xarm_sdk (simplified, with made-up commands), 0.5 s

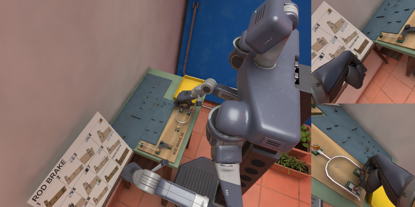R 311 -162 23, 4 0 -100, 99 10 4, 3, tips 18 34 106, 19 59 108, 6 44 69, -10 42 62, -21 41 56. L 361 338 66, -1 0 -100, -90 43 1, 0, tips 21 -44 80, 18 -47 124, 6 -44 74, -10 -40 66, -22 -39 60. Base. Camera 138 635 1005, 26 -59 -76, -92 -39 0
right.set_servo_cartesian([311.1, -161.9, 23.1, 177.9, 0.3, 95.5])
right.set_gripper_position(23)
right.move_thumb(18.1, 33.9, 105.7)
right.move_index(18.6, 58.5, 108.0)
right.move_middle(6.3, 44.5, 69.3)
right.move_ring(-10.2, 41.7, 62.0)
right.move_little(-21.3, 40.8, 56.3)
left.set_servo_cartesian([361.2, 338.1, 66.0, 179.7, -0.1, -115.6])
left.set_gripper_position(0)
left.move_thumb(21.0, -44.3, 80.2)
left.move_index(17.7, -47.0, 124.3)
left.move_middle(5.8, -43.6, 74.3)
left.move_ring(-9.9, -40.2, 66.2)
left.move_little(-22.2, -38.5, 59.7)
base.move(0.0, 0.0, 0.0)

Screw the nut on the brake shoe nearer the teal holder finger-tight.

right.set_servo_cartesian([311.4, -162.0, 23.2, 177.9, 0.4, 95.5])
right.set_gripper_position(0)
right.move_thumb(7.4, 36.0, 105.6)
right.move_index(27.7, 55.3, 107.9)
right.move_middle(6.3, 44.5, 68.6)
right.move_ring(-10.2, 41.7, 62.1)
right.move_little(-20.9, 40.9, 56.3)
left.set_servo_cartesian([361.3, 338.1, 66.0, 179.7, -0.1, -115.6])
left.move_thumb(20.9, -44.1, 80.4)
left.move_index(17.6, -47.6, 124.8)
left.move_middle(5.8, -43.5, 74.2)
left.move_little(-21.9, -38.5, 59.9)
base.move(-0.2, -0.2, 0.0)
